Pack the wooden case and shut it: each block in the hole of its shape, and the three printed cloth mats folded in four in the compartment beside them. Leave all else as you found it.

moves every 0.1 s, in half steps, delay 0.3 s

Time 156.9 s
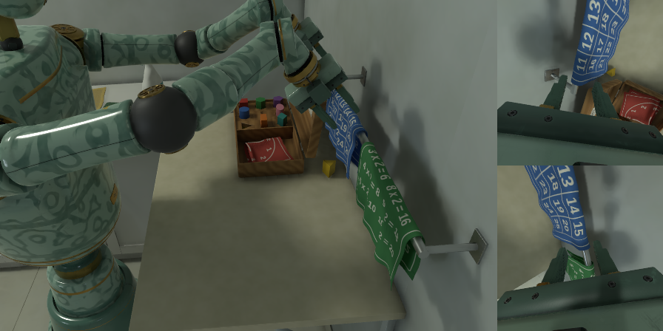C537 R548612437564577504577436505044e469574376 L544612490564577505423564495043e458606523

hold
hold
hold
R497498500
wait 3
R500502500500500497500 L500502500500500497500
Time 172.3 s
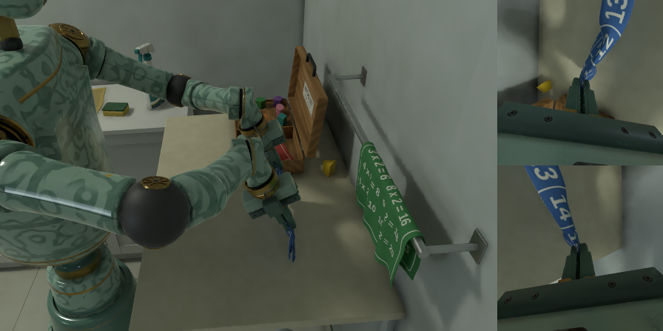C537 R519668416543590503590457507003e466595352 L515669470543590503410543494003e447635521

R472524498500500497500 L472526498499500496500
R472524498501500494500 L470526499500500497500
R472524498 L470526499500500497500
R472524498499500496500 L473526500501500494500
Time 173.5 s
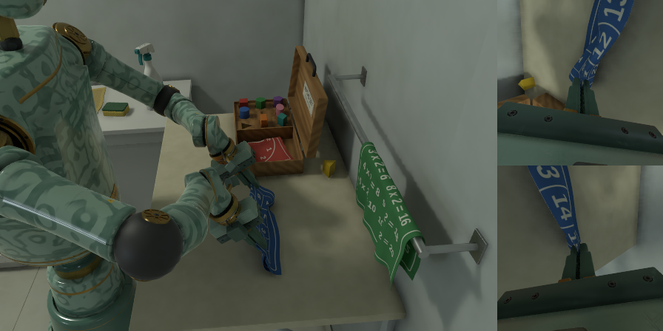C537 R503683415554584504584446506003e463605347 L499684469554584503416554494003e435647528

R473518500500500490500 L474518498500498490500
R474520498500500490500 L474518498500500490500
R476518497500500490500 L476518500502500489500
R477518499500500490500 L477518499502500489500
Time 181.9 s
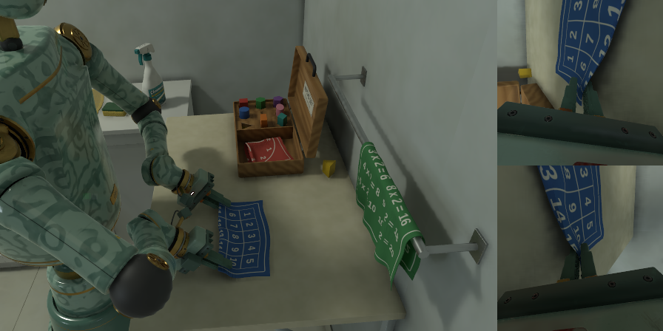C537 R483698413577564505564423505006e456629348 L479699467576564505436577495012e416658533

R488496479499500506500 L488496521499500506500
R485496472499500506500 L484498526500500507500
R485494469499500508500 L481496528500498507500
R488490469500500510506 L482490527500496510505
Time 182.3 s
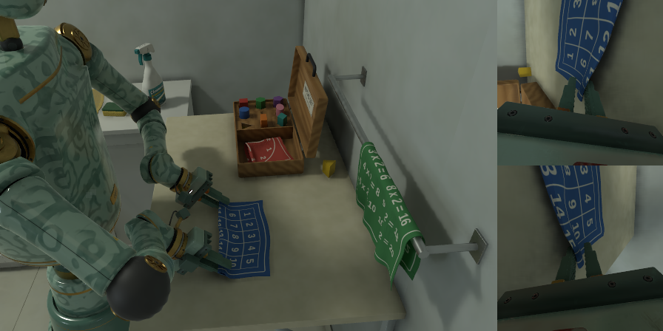C537 R482697411576565505565424504016e456628346 L478698469576565505435576495016e415658534

R493482473499500513500 L489482522498492514500
R499474478499500516510e503454476 L496474515497488517506
R505466482500500517500e505446479 L503466508497480517500
R508462487501500519505 L508462501495476518505
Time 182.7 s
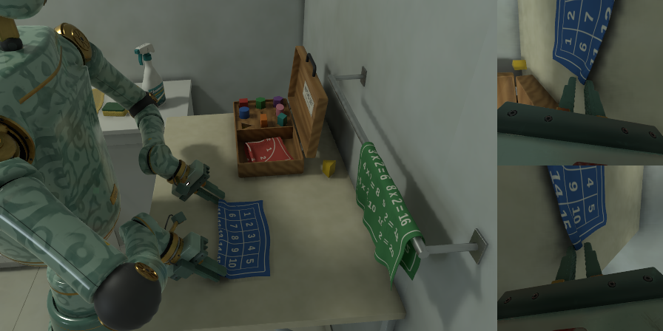C537 R479696405571570505570428505017e454624340 L474697475571570506430571494021e413656540

R508462487502498520500 L508466494495474518500e511524446
R510466486505498518503 L508474487494474516504
R511472485509498516500 L509482481492472513500
R512476482510496515504 L508490477490470510503
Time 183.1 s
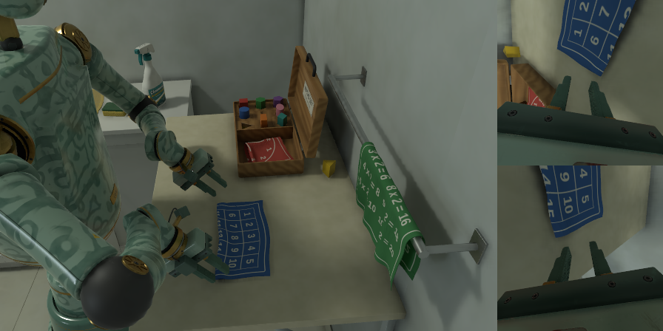C537 R480689401562578505578438505032e454613334 L475690477560579512423562482032e413659535

R512478482512496514500 L506494474489470508500
R511480480512496514503 L508494473489470508504
R511480480512496514500 L508494473489470508500
R511480480513496515504 L508494473489470508503
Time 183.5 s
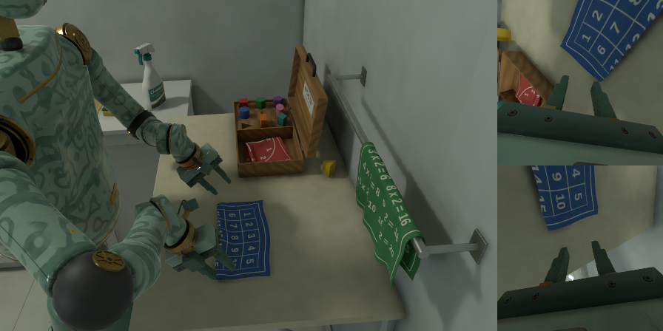C537 R482683397551585511586448504039e450603327 L477686473548586519423552462039e414664520

R512480482513496515500 L508496473489472508500
R512480482512496514503e470488475 L508494473489472508504
R511480480512496514500e469496477 L508494473489470508500e503494434
R511480480512496514500 L506494474489472508500e510488451
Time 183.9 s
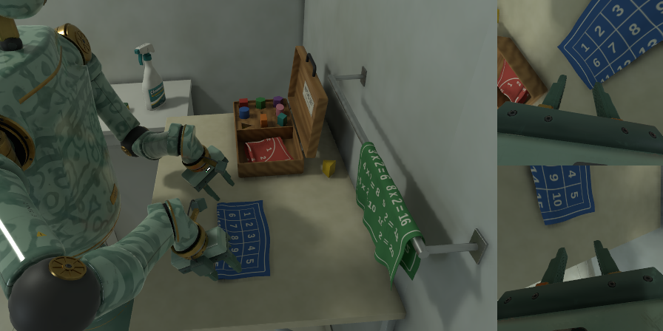C537 R485679393541589520591458502046e443597320 L478685467538590520432542440046e413667503

R506486488507496507500 L505496482493482505500e520488491
L501498494e532490531
R498498501500500500500 Le540488553
Le544480559
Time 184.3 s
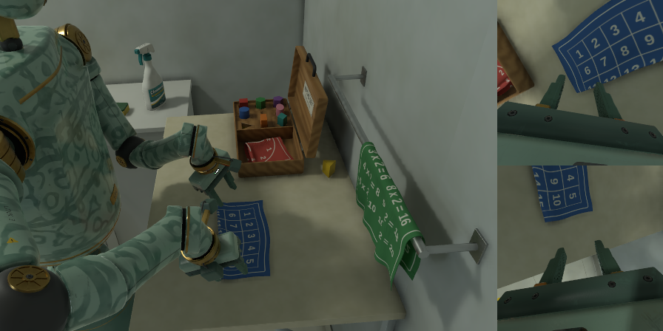C537 R487674389530591530595468502049e437594315 L480684461528594519444532423050e414666489

R500500500 Le552472564
L499500498e560460568
Le563450566
Le564440560
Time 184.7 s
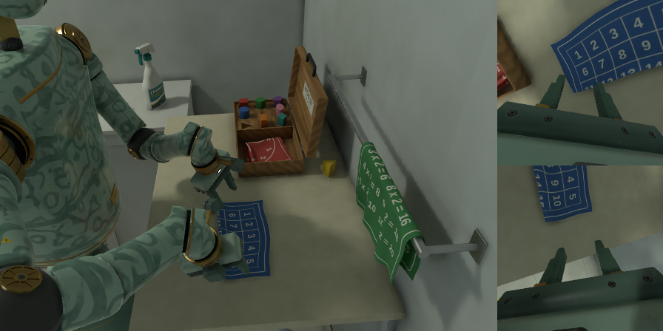C537 R487673389529590531595469502049e437594315 L481684460527594520447532422050e422663498

L498498501e561434552
Le560428543
R500498500500500500504 L499498498498502501503e556424534
R501494494503500505500 L501498492495494503500e542440515
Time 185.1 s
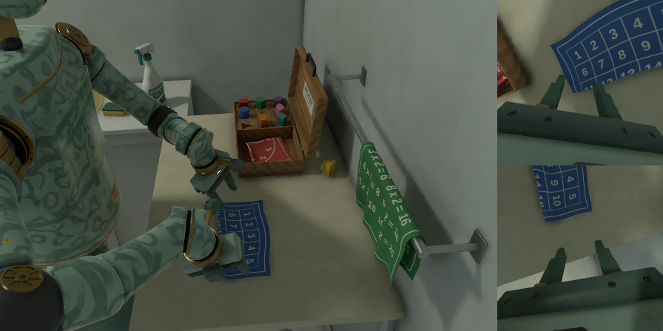C537 R488674388529590531595469502049e437594315 L481684460527594520447532421050e436652511

R507486485507498510503 L505496482490480507504
R511480480511496512500 L505494472489472508500
R511476480514496512503 L508494470487472509503
R511478480513496515500 L508494470487472509500
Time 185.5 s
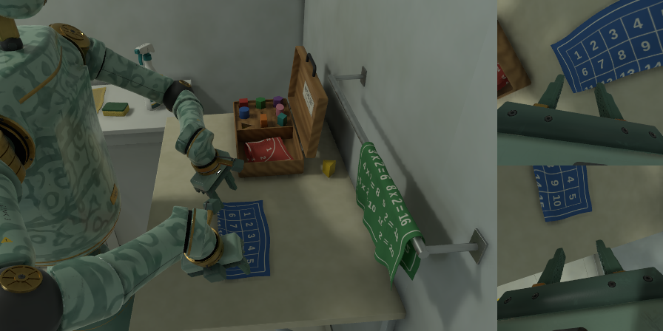C537 R488673388528591532595470502053e436594315 L481684460526595519448530420053e447638518

R511478480513496515504 L507494471487470509504
R512478482512496514500 L507494471489470508500
R511478480512496514503 L508492470489470508503
R511478480512496514500 L508492470487472509500
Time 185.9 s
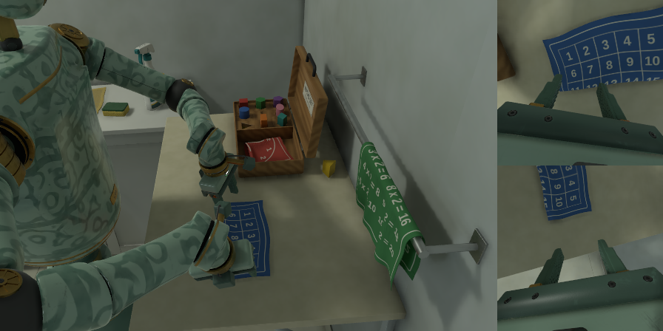C537 R490669384517590541598480502059e433592313 L483683454516598515465519408060e449635513

R511478480512496514503 L508494470487472509500
R507478483512496514500 L508494473489474508500
R507480485511496512500 L507494475490476507503
R506486488509498509500 L505496482493482505500
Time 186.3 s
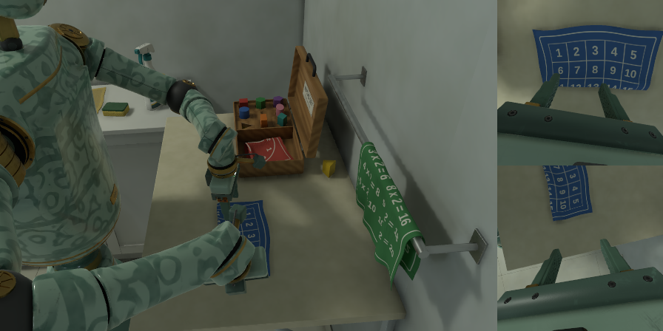C537 R493664379507587549599490504066e433593313 L484682447507599508486509401067e451634507

R504490492505498507500 L502496489495488503500
L500498493496494501500
hold
L500500500500500500500
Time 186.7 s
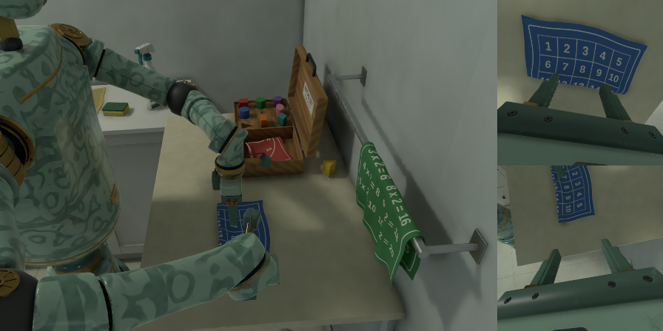C537 R495660376498583556600499506069e434593313 L486681442500600502504502400070e452633504

hold
R500498500502500499500
L498502501
L500508503
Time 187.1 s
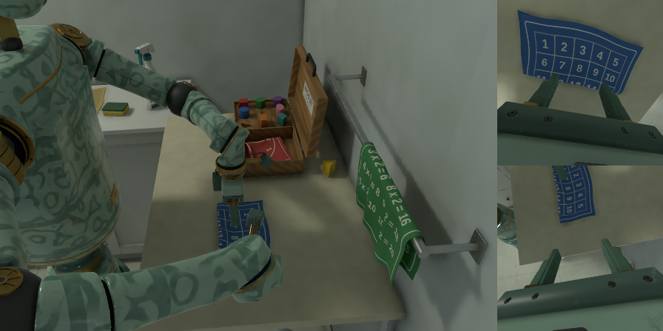C537 R495659375496582557600500507069e435593314 L487681441500600500507500400070e452633503

L502520503
L504530502500502500500e487522492
L506540501
L507548503
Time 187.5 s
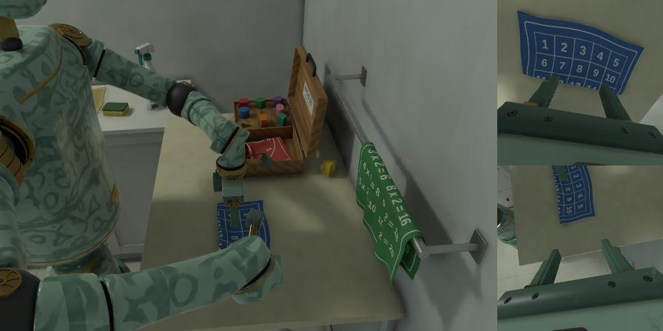C537 R495659375496582558600499507069e434593313 L487682441500600500507500400070e452633503

L508548501499502498500
L507544503
L504538502
L504528502
